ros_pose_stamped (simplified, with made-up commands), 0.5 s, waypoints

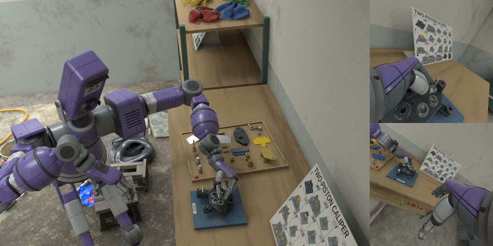R 481 -54 1089, 0 1 -100, 67 74 1, 96, tips 15 -12 123, 21 106 124, 4 106 125, -13 107 122. L 560 326 906, 45 -65 -61, -83 -56 -2, 0, tips 15 -38 124, 16 -54 126, 6 -45 64, -10 -42 58. Base. Camera 1479 -371 2014, -71 43 -55, 56 83 -7
right_pose: {position: {x: 0.4814, y: -0.0544, z: 1.0892}, orientation: {x: -0.361, y: -0.932, z: -0.003, w: 0.001}}
right_gripper: {position: 0.0960}
right_thumb: {thumb_x: 0.0150, thumb_y: -0.0120, thumb_z: 0.1231}
right_index: {index_x: 0.0211, index_y: 0.1056, index_z: 0.1242}
right_middle: {middle_x: 0.0040, middle_y: 0.1063, middle_z: 0.1253}
right_ring: {ring_x: -0.0125, ring_y: 0.1067, ring_z: 0.1216}
left_pose: {position: {x: 0.5602, y: 0.3259, z: 0.9062}, orientation: {x: 0.791, y: -0.424, z: 0.394, w: 0.199}}
left_gripper: {position: 0.0000}
left_thumb: {thumb_x: 0.0154, thumb_y: -0.0380, thumb_z: 0.1245}
left_index: {index_x: 0.0162, index_y: -0.0543, index_z: 0.1259}
left_middle: {middle_x: 0.0062, middle_y: -0.0450, middle_z: 0.0642}
left_ring: {ring_x: -0.0101, ring_y: -0.0420, ring_z: 0.0577}
base: {forward: 0.0000, left: 0.0000, turn_left: 0.000}

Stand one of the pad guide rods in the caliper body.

left_pose: {position: {x: 0.5602, y: 0.3257, z: 0.8999}, orientation: {x: 0.788, y: -0.430, z: 0.394, w: 0.198}}
left_thumb: {thumb_x: 0.0164, thumb_y: -0.0440, thumb_z: 0.1225}
left_index: {index_x: 0.0172, index_y: -0.0483, index_z: 0.1239}
left_middle: {middle_x: 0.0062, middle_y: -0.0450, middle_z: 0.0640}
left_ring: {ring_x: -0.0101, ring_y: -0.0413, ring_z: 0.0585}
base: {forward: 0.0000, left: -0.0001, turn_left: 0.000}
